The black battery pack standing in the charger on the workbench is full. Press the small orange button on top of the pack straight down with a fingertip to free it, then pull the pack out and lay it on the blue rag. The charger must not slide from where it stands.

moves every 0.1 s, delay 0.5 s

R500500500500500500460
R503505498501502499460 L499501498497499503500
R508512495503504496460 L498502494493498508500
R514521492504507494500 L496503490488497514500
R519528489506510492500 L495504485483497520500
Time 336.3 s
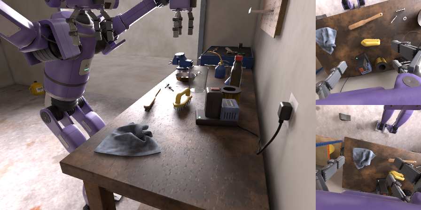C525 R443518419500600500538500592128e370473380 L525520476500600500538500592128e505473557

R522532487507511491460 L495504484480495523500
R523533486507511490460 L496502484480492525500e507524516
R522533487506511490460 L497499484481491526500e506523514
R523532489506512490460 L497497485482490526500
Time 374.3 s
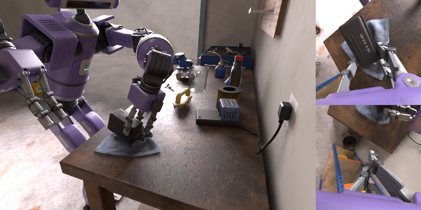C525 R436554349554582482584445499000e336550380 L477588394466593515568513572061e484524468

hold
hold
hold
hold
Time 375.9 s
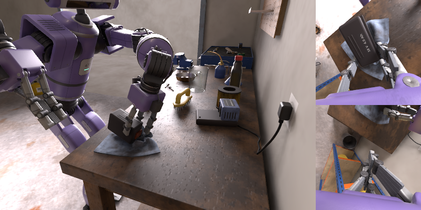C525 R436554349554582482584445499000e336550380 L477588394466593515568513572061e484524468

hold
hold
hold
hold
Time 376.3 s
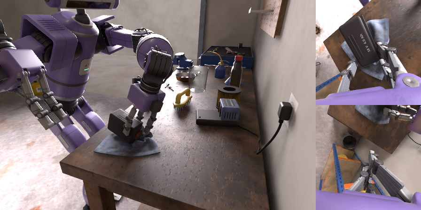C525 R436553349554582482584445499000e336550380 L477588394466593515568513572061e484524468

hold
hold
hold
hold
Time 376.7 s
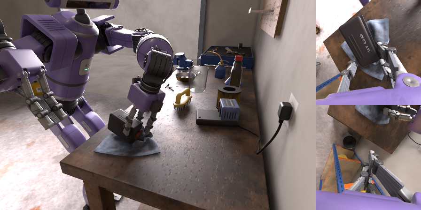C525 R436553349554582482584445499000e336550380 L477588394466593515568513572061e484524468

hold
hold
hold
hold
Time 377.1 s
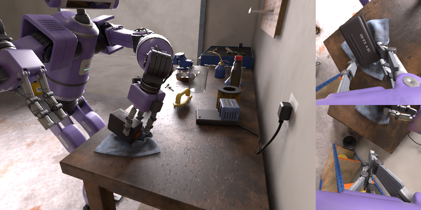C525 R436553349554582482584445499000e336550380 L477588394466593515568513572061e484525468

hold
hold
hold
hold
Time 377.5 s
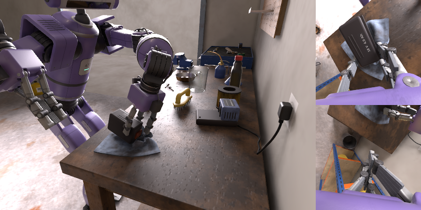C525 R436553349554582482584445499000e336550380 L477588394466593515568513572061e484525468

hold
L502506500498500498500
L501505500497500496500
L501504500496501493500
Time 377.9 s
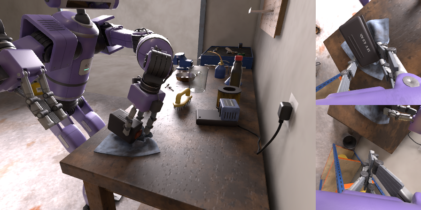C525 R436553349554582482584445499000e336550380 L477588394466593515568513572061e484525468

L500504500494501491500e517490513
L499503500494500491500e516488514
L499502501494500491500
L499502501494500491500
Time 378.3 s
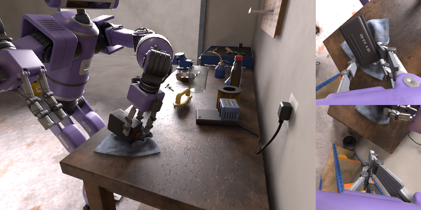C525 R436553349554582482584445499000e336550380 L477588395468594514568512572061e486524469

L499501501494500491500
L499500500496501493500
L500500500497501496500
hold
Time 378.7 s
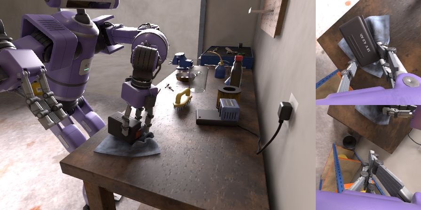C525 R436554349554583482584445499000e336550380 L476588395482598507570508571061e492518474

hold
hold
hold
hold
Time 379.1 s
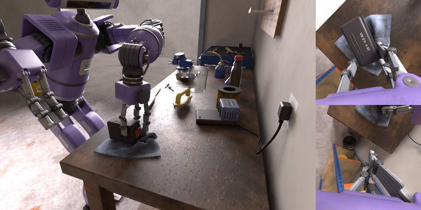C525 R436554349554583482584445499000e336550380 L475588395493600501571504570061e494515477

hold
hold
hold
hold
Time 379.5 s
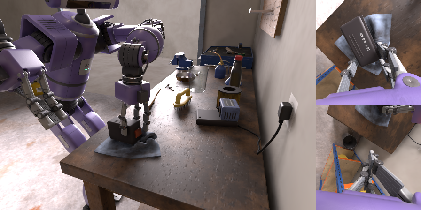C525 R436554349554583482584445499000e336550380 L475588395493600500571505570061e494515477

hold
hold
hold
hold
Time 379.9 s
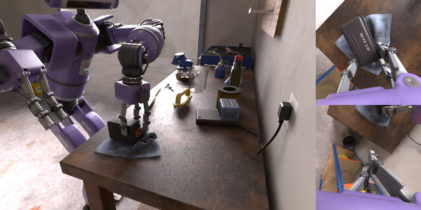C525 R436554349554583482584445499000e336550380 L475588395493600500571505570061e494515477

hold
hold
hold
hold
